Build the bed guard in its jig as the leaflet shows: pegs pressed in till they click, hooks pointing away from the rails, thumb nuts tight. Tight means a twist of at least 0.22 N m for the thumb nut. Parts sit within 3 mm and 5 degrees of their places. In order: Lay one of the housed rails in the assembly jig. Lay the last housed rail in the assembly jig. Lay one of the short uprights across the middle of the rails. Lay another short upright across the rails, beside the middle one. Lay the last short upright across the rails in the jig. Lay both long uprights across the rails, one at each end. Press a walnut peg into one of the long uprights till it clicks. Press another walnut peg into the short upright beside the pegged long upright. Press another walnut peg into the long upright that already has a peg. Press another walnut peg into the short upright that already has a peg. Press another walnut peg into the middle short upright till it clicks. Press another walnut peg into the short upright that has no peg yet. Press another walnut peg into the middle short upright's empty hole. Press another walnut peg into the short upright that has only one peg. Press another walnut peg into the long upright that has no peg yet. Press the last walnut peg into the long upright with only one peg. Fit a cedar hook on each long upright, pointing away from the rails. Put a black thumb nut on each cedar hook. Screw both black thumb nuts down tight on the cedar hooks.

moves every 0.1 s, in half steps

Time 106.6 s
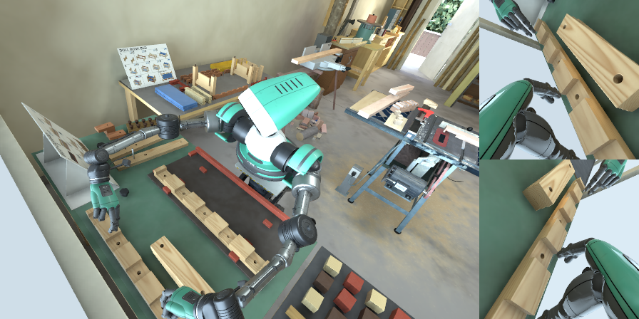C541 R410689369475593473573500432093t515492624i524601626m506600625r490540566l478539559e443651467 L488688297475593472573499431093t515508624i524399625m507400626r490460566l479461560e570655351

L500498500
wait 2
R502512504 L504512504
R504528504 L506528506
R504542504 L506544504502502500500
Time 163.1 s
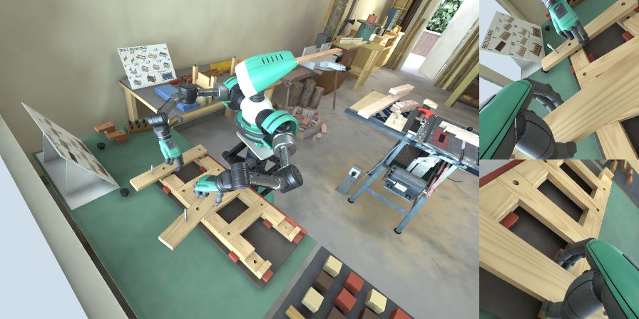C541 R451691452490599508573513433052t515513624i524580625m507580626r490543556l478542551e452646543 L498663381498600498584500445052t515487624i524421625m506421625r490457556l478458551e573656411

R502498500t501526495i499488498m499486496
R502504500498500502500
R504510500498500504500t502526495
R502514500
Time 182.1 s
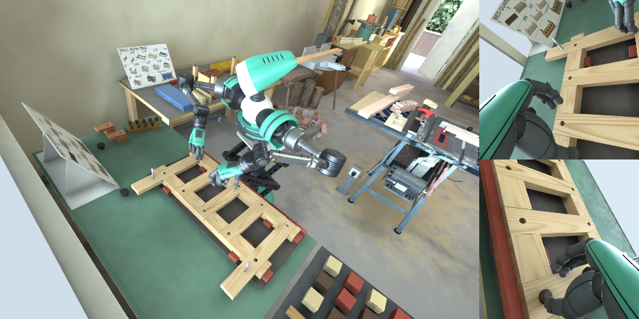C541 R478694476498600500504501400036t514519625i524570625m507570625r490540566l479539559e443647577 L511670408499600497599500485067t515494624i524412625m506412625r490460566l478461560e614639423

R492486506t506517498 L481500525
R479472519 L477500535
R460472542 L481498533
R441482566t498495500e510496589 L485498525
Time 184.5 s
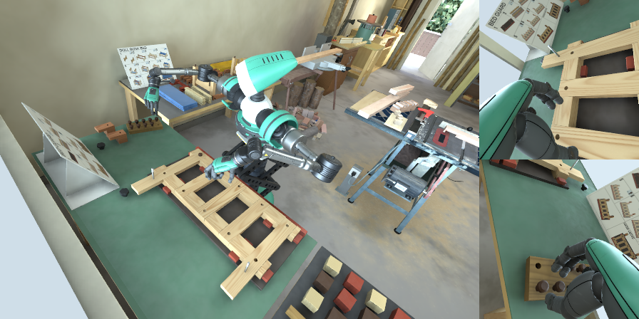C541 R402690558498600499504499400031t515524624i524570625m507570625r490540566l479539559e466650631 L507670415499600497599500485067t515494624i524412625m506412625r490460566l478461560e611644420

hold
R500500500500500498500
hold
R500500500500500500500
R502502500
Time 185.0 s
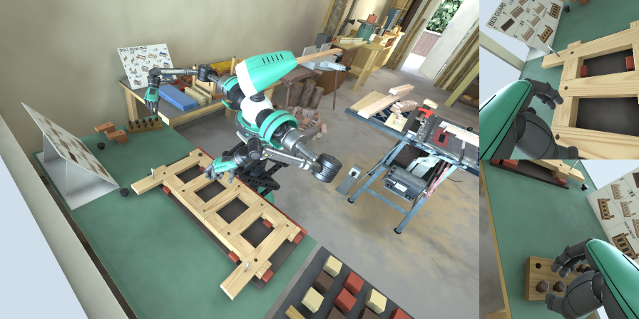C541 R402690558499600499504499400031t515524624i524570625m507570625r490540566l479539559e466650631 L507670415499600497599500485067t515494624i524412625m506412625r490460566l478461560e611644420

R502512500
R500528500
R500540500
R500542500
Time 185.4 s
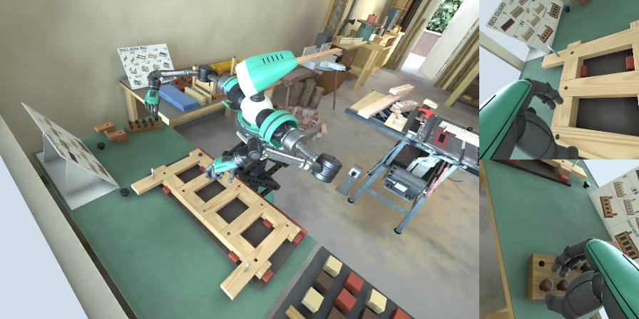C541 R402694558499600499504499400031t515524624i524570625m507570625r490540566l479539559e466651631 L507670415499600497599500485067t515494624i524412625m506412625r490460566l478461560e611644420

R502536500
R502524500
R500512500
hold
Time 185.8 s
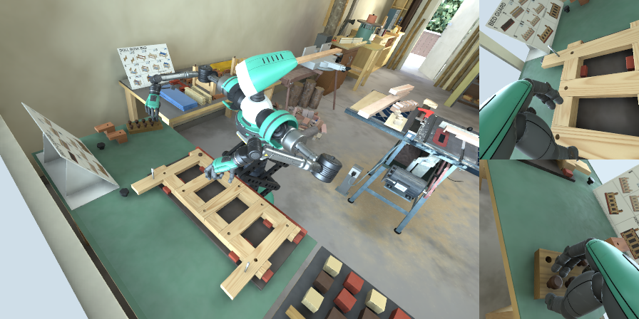C541 R403700558499600499504499400031t515524624i524570625m507570625r490540566l479539559e466652631 L507670415499600497599500485067t515494624i524412625m506412625r490460566l478461560e611644420

hold
Rt500502500i500497500m500498500
Rt500508500i500491500m500492500
Rt500511500i500488500m500489500
Rt500504500i499499500m500497500
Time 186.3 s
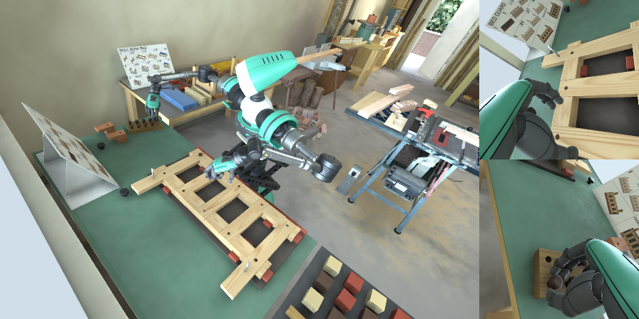C541 R402701558499600499504499400018t515530624i524562626m507563625r490540566l479539559e466652631 L507670415499600497599500485067t515494624i524412625m506412625r490460566l478461560e611644420

Rt501505499i499497499m500498499r500500499
Rt501509497i499496498m499497498r500500497l501501498
Rt501513496i499492498m499494498
Rr500500497l501500497
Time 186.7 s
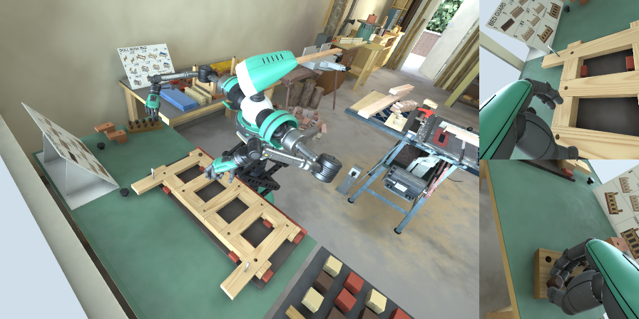C541 R402701558499600499504499400014t515533624i524562625m506562625r490540564l479539558e466652631 L507670415499600497599500485067t515494624i524412625m506412625r490460566l478461560e611644420

Ri499493498m500494498r500500497l500500498
Ri499493498r500500497l500500498
Rt501512497r500500497l500500498
Rr500500497l500501498
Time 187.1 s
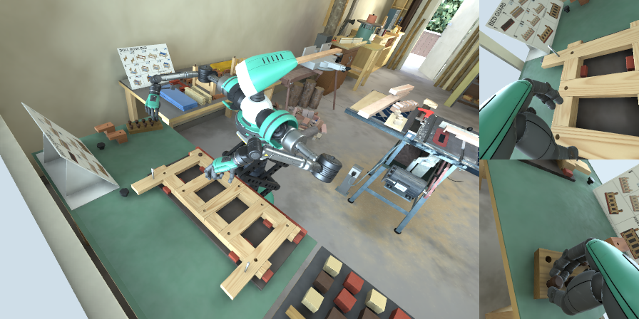C541 R402701558499600499504499400013t515533624i524561625m506562625r490540561l479539555e466652631 L507670415499600497599500485067t515494624i524412625m506412625r490460566l478461560e611644420

hold
Rr500501497l500501498
R500492500
R500484500
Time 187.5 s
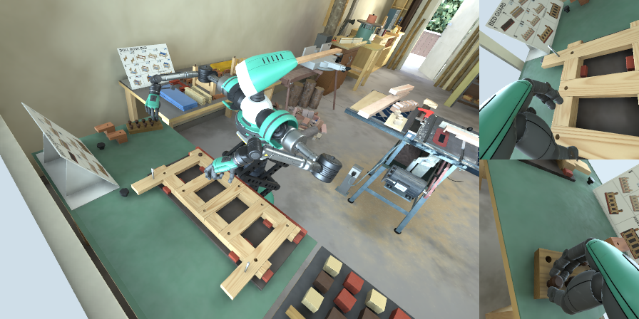C541 R402700558499600499504499400013t515533624i524561625m506562625r490541557l479541553e466651631 L507670415499600497599500485067t515494624i524412625m506412625r490460566l478461560e611644420

R502470494t500512496r499501499l500501498
R505460486500498500500
R511456464500496500500
R518462441500492500500r500502499
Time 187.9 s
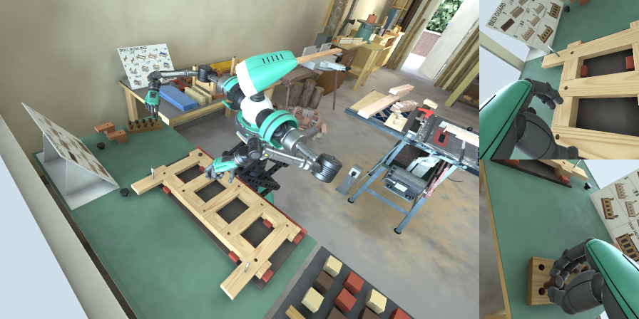C541 R403693555499600499505499400013t515533624i524561625m506562625r490542556l478542551e465651630 L507670415499600497599500485067t515494624i524412625m506412625r490460566l478461560e611644420

R529470417500490500500e471494471
R542478408500488500500e471490469
R556482410500488500500
R568484417500488500500
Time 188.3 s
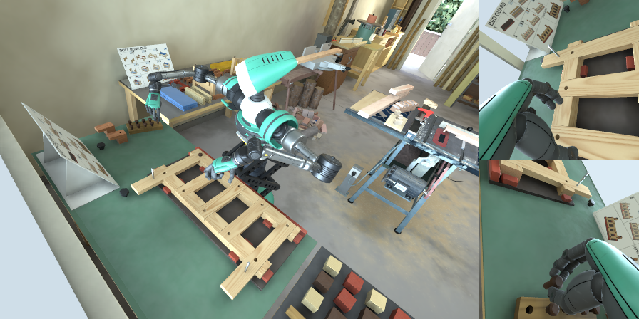C541 R411688537499600499513499401013t515533624i524561625m506562625r490543556l478542551e459650624 L507670414499600497599500485067t515494624i524412625m506412625r490460566l478461560e611644420

R579484429500488500500
R589484440500488500500
R598484452498488500500
R602486460498488500500
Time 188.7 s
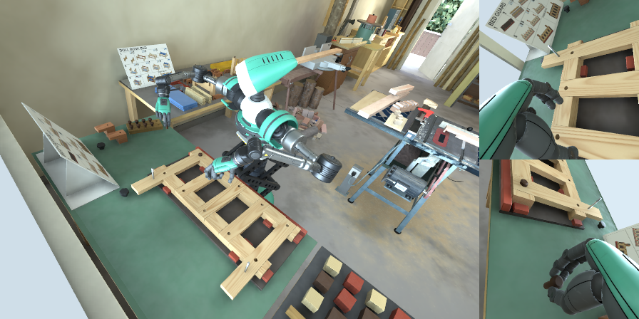C541 R427685525498600499521500402013t515533624i524561625m506562625r490543556l478542551e458649621 L507670415499600497599500485067t515494624i524412625m506412625r490460566l478461560e611644420

R599486468500490498500e502488504
R593488472500492498500e498488496
R571490481500494498500
R549494488498494500500
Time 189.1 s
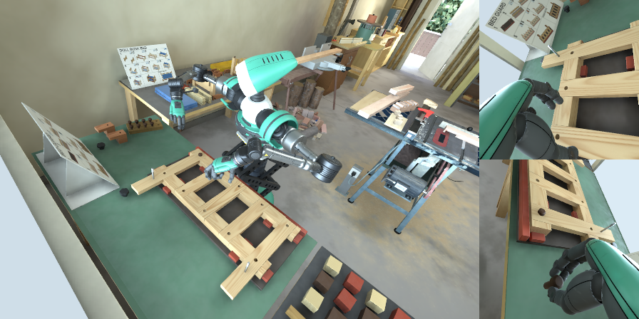C541 R448683518499600499528500404013t515533624i524561625m506562625r490543556l478542551e457648621 L507670414499600497599500485067t515494624i524412625m506412625r490460566l478461560e611644420

R524496495
hold
R500500500500500498500
hold
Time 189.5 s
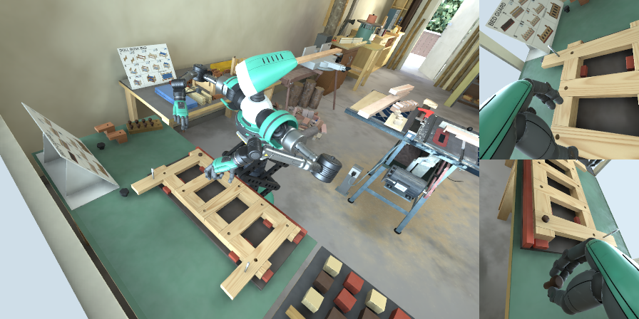C541 R451682518499600498529499404013t515533624i524561625m506562625r490543556l478542551e457648621 L507670415499600497599500485067t515494624i524412625m506412625r490460566l478461560e611644420

hold
Ri498492498 B499502508
B497506521
B494512536
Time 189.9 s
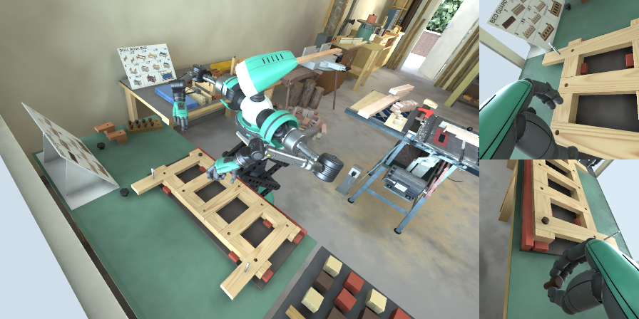C541 R452683515499600498532499405013t515533624i524561626m506562625r490543556l478542551e456648618 L510670413500600497599500488067t515494624i524412625m506412625r490460566l478461560e615644421

B491516549
B489519561
B488521570
B488523575
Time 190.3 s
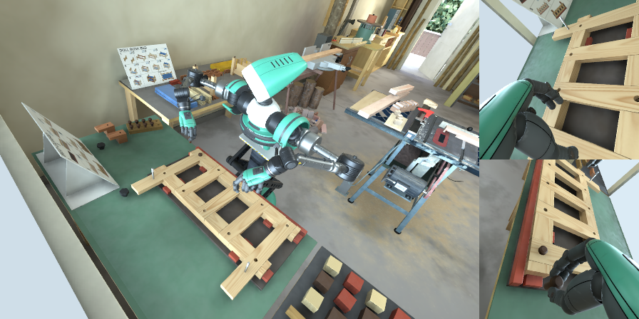C541 R466682493499600498547499412013t514533624i523561626m506562625r490543556l478542551e453648596 L540670402500600497600500504067t515494624i524412625m506412625r490460566l478461560e641644427

B487524577
B487523575
B488522570
B490519561
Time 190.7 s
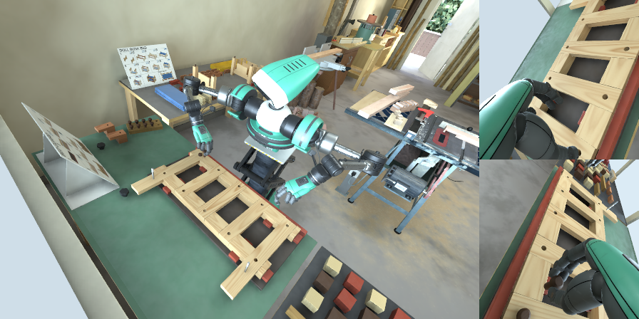C541 R488682469500600499564499423013t514533624i523561626m506562625r490543556l478542551e453648567 L579670395500600497597501525067t515494624i524412625m506412625r490460566l478461560e673644441

B492515550
B494511536
B497507520
hold
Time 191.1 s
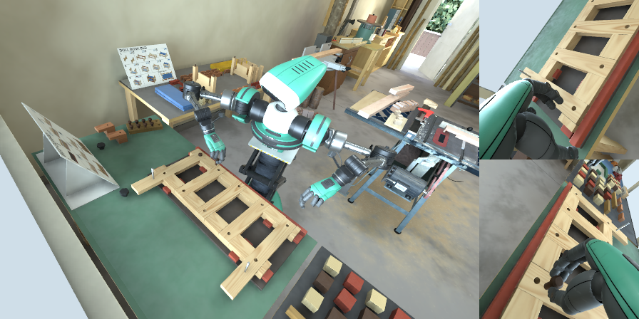C541 R501682458500600498572499431013t514533624i523561626m506562625r490543556l478542551e456648552 L600670396500600497593501535067t515494624i524412625m506412625r490460566l478461560e688644451

hold
hold
hold
hold
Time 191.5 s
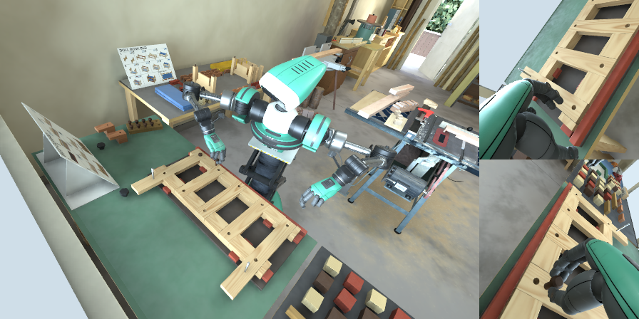C541 R501683458500600498572499431013t514533624i523561626m506562625r490543556l478542551e456648552 L600670396501600497593500536067t515494624i524412625m506412625r490460566l478461560e688644451

R504506496500498500500 L498500502
R506514490500496500500 L494500504
R508518488500496500500 L492500506
R508516490500496500500 L494500506
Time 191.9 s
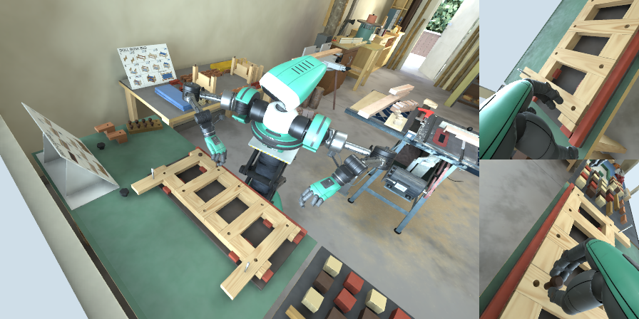C541 R502685457500600498574499432013t514533624i523561626m506562625r490543556l478542551e456648550 L599670396501600497593500536067t515494624i524412625m506412625r490460566l478461560e688644451

R504510494 L496500504502500502500
hold
hold
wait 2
Rt502511497i499492497
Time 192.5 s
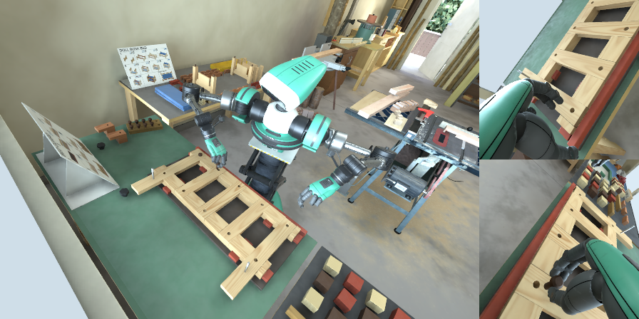C541 R502686456500600498574499433013t514533624i523561626m506562625r490543556l478542551e455649549 L598670397500600498593501535067t515494624i524412625m506412625r490460566l478461560e687645451

L502500498
R502500498
L502500500
R500500500
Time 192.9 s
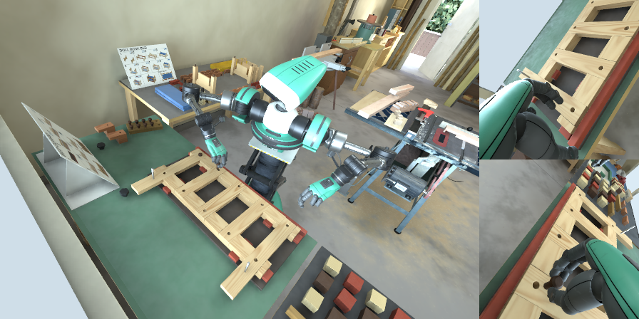C541 R503686456500600498574499433013t515533624i524560625m506561625r490543556l478542551e455649548 L599670396500600498593501536067t515494624i524412625m506412625r490460566l478461560e688644451

hold
R500500502
R504506508502500500500
R507512514502500498500
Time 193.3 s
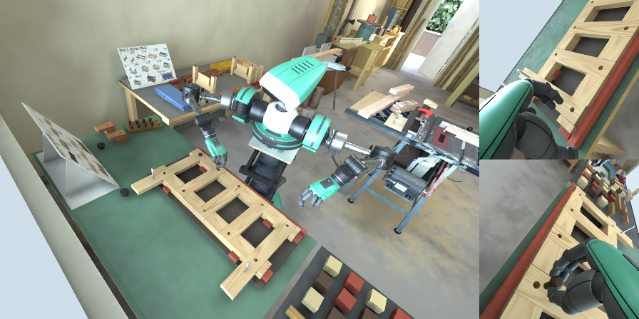C541 R503687456500600499574499433013t515533624i524560625m506561625r490543556l478542551e455649549 L599670397500600498593501536067t515494624i524412625m506412625r490460566l478461560e688644451

R507512514502500498500
R505510512502500498500
R504510504
R502512500
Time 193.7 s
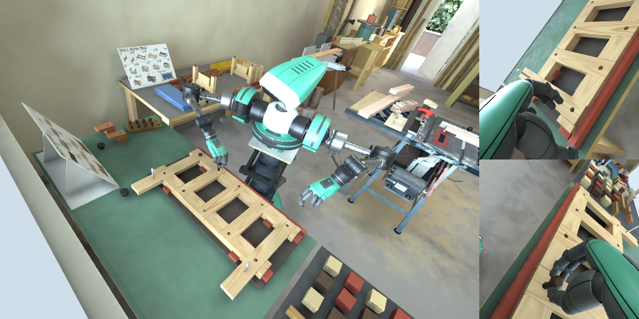C541 R504689459501600500574499433013t515533624i524560625m506561625r490543556l478542551e456649551 L599670397500600498593501536067t515494624i524412625m506412625r490460566l478461560e688644451

R500512498
R500512500
hold
R500504502
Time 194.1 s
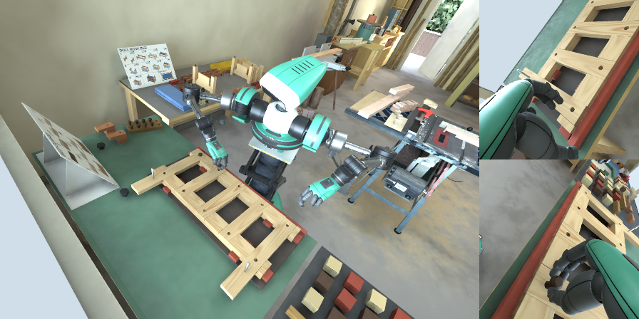C541 R504692458501600500574499433013t515533624i524560625m506561625r490543556l478542551e456650550 L599670397500600498593501536067t515494624i524412625m506412625r490460566l478461560e688644451

hold
hold
R500504500t501516495i498490497m500494498l500500501
R500510500t501517494m500493497r500500501
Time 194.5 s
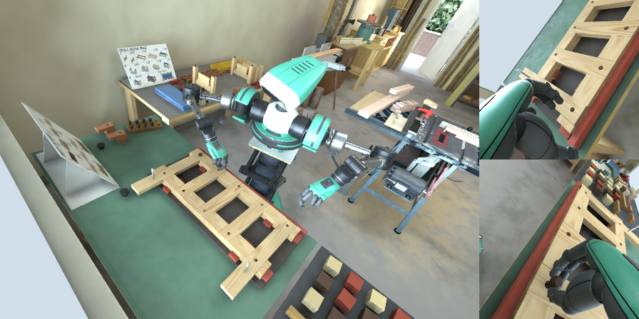C541 R504692458501600500574499433013t515533624i524560625m506561625r490543556l478542551e456650551 L599670397500600498593501536067t515494624i524412625m506412625r490460566l478461560e688644451

Rt500506498i499497499m500498499r500500501
Rt500499500i500501500m500501500r500500499l500500499
Rt500498500i500502500r500500499l500500499
Rt501498500i500502500m500502500
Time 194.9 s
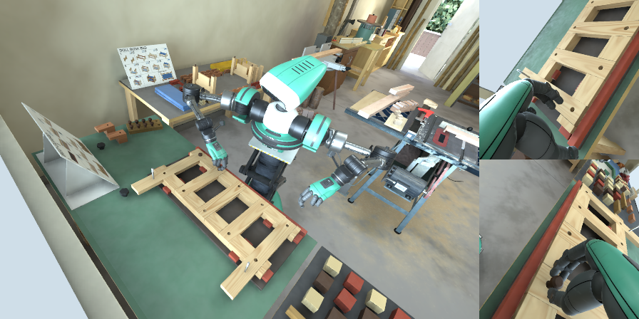C541 R504693458501600500574499433015t515532624i524561626m506562625r490543556l478542551e456650551 L599670397500600498593501536067t515494624i524412625m506412625r490460566l478461560e688644451

Rt501498500i500502500m500502500
Rt500498500i500502500m500503500
R500488500t500494500i500507500m500506500r500499502l501498502
R502476498r500498506l501498505
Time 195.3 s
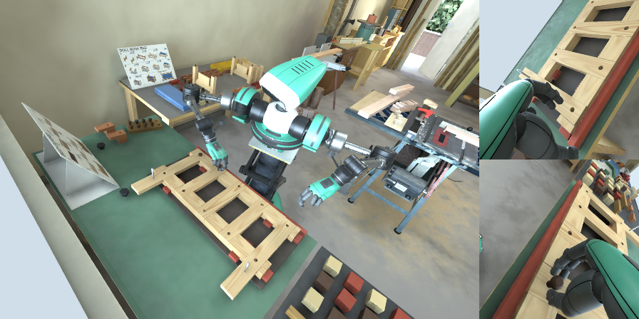C541 R504693458501600500574499433022t515528624i524565626m506566625r490543556l478541551e456650551 L599670397500600498593501535067t515494624i524412625m506412625r490460566l478461560e688644451

R510474488r500499504l501499504
R521482481498500502500m500501501r500497504l500499503
R523494477r500499505l501499504
R521504479498500502500
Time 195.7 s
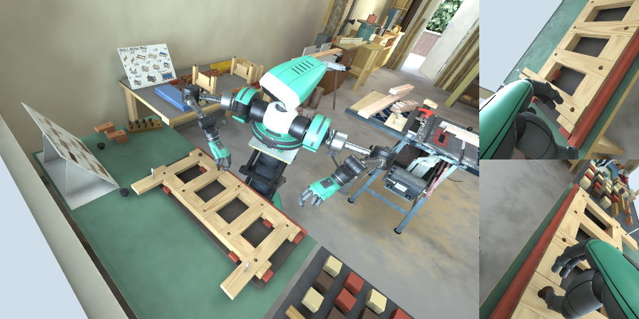C541 R507689456500600499574499433030t515524624i524570626m506570625r490540561l478539555e455649546 L599670397500600498593501536067t515494624i524412625m506412625r490460566l478461560e688644451

R513516487498500502500l501500503
R504526496r500500502
R500534500l500500501
R500534500
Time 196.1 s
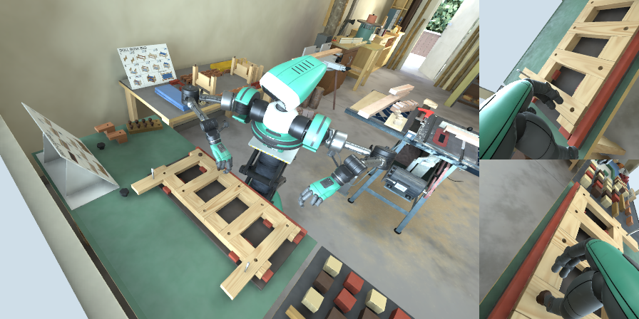C541 R508691453499600499574500433035t515520624i524570626m506570626r490540566l479539559e455650544 L599670397500600498593501535067t515494624i524412625m506412625r490460566l478461560e688644451

R502534500t500505500
R500530500t500506500
R500522500t500508500
Rt500509500
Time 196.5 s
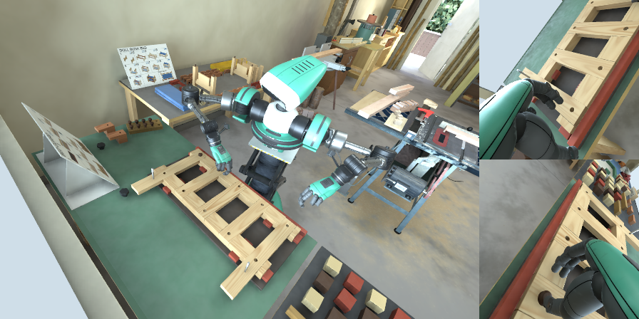C541 R509694454498600499574501433036t515519625i524570626m506570626r490540566l479539559e455651544 L599670397500600498593501535067t515494624i524412625m506412625r490460566l478461560e688644451

Rt500509500
Rt500510500
R500520498t500511499
R500514498e500498506 L494500498500502500500
R498504498t500512498 L490500498
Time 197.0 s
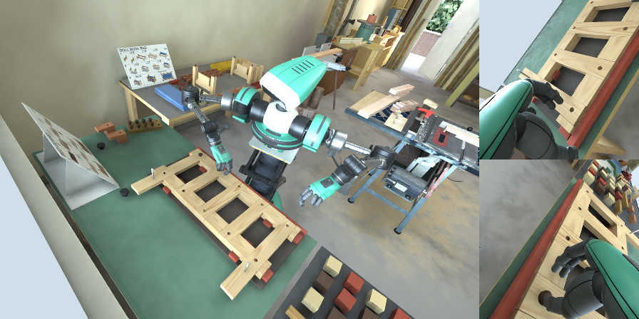C541 R509694454498600499574501433035t515520625i524570626m506570626r490540566l479539559e455650543 L599670397500600498594501535067t515494624i524412625m506412625r490460566l478461560e687645451

R490488506498502496500 L488500498
R479472515498504496500t500512498 L490498498
R459470534498508498500 L494498500
R440478554498512498500t500496501
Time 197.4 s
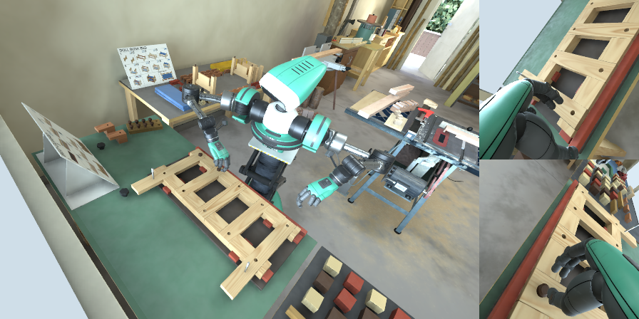C541 R504690457499600499572500431023t515532623i524570626m506570626r490540566l479539559e455649550 L597670396500600498594501535067t515494624i524412625m506412625r490460566l478461560e686648448

R423490567498516498500t500492501
R415496569500518500500
R415500571502518500500
R415500571502518500500
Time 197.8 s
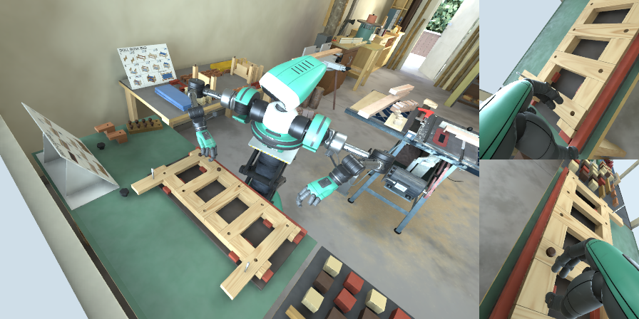C541 R488688471500600498563499423030t515525624i524570626m506570626r490540566l479539559e461649571 L596670397500600498594501535067t515494624i524412625m506412625r490460566l478461560e686648448

R415500571502518500500
R413498570502518500500e541502572
R415500571502516500500e541506564
R415500571500518500500e540508552
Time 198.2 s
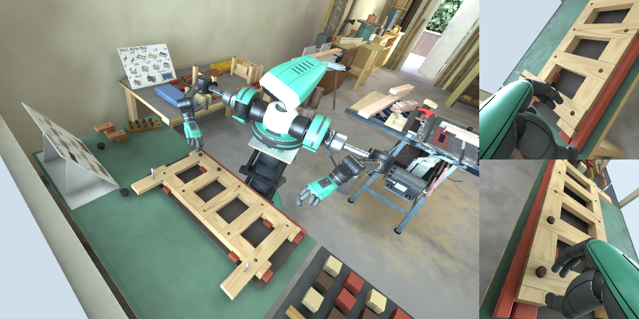C541 R470688485500600498553499415031t515524624i524570626m506570626r490540566l479539559e469650586 L596670397500600498594501535067t515494624i524412625m506412625r490460566l478461560e686648448

R415502571502518500500
R413502570502518500500
R415504571502518500500
R415502571502518502500
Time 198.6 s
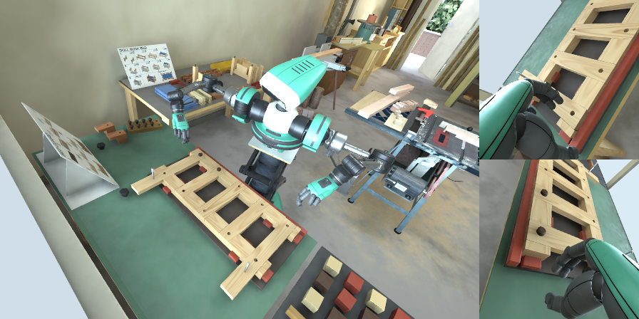C541 R455689498500600498543499410031t515524624i524570626m506570626r490540566l479539559e477650595 L596670397500600498594501535067t515494624i524412625m506412625r490460566l478461560e686647448

R415502571500518502500
R415502571500518500500
R415504573502518500500e508506506
R415502571502518500500
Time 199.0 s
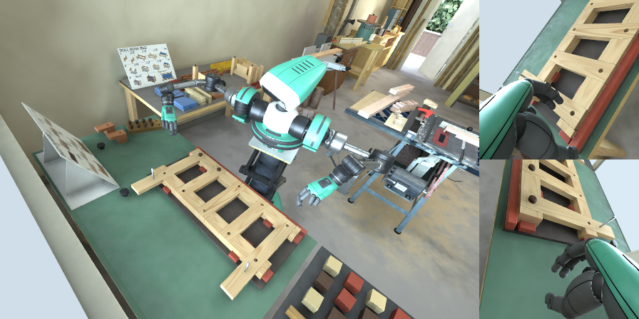C541 R435689514499600498529499404031t515524624i524570626m506570626r490540566l479539559e480650598 L596670397500600498594501535067t515494624i524412625m506412625r490460566l478461560e686648448

R413502570502518500500
R413500570500518502500
R415502571500518502500
R417502571502518502500
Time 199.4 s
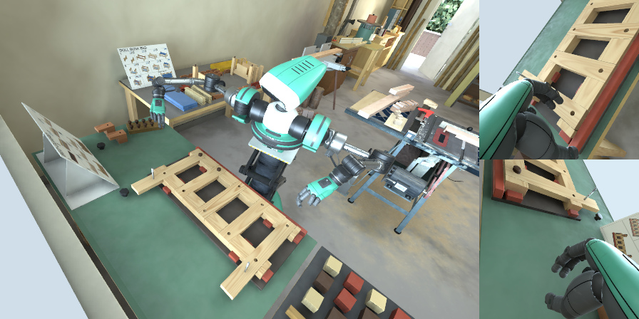C541 R417690529499600498517498401031t515524624i524570626m506570626r490540566l479539559e479650597 L596670397500600498594501535067t515494624i524412625m506412625r490460566l478461560e686648448

R419502567502516500500
R423502561502516500500
R440502546502512502500
R461500530502508502500
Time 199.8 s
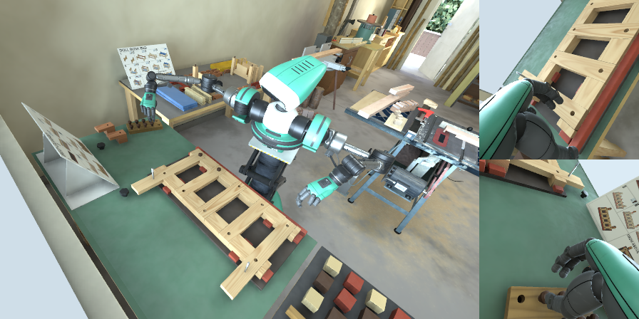C541 R402690542500600499506499400031t515524624i524570626m506570626r490540566l479539559e475650593 L596670397500600498594501535067t515494624i524412625m506412625r490460566l478461560e686648448

R481498515
hold
hold
hold
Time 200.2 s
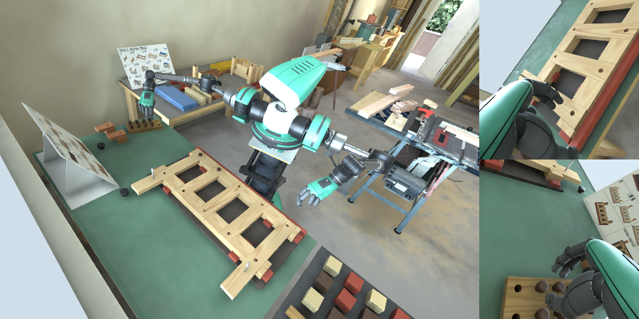C541 R400690544499600499505499400031t515524624i524570626m506570626r490540566l479539559e474650592 L596670397500600498594501535067t515494624i524412625m506412625r490460566l478461560e686648448

hold
R500514500
R502530502
R502542502
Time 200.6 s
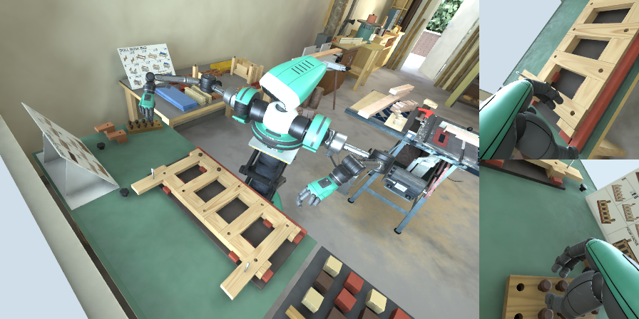C541 R400693544499600499505499400031t515524624i524570626m506570626r490540566l479539559e474650592 L596670397500600498594501535067t515494624i524412625m506412625r490460566l478461560e686648448

R502544502
R500536500e500512500
R500524500
R500512500
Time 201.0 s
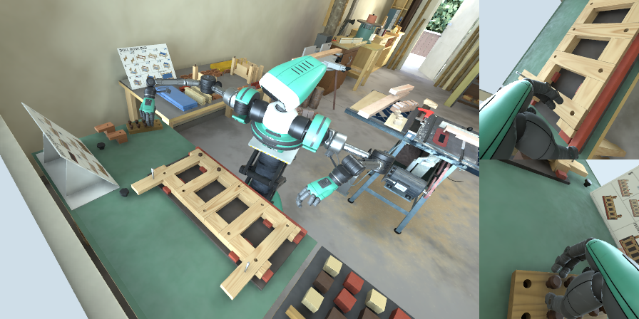C541 R400700544499600499505499400031t515524624i524570626m506570626r490540566l479539559e474651592 L596670397500600498594501535067t515494624i524412625m506412625r490460566l478461560e686648448

hold
hold
Rt500504500i500497500m500497500
Rt500509500i500491500m500491500
Rt500505500i500494500m500496500
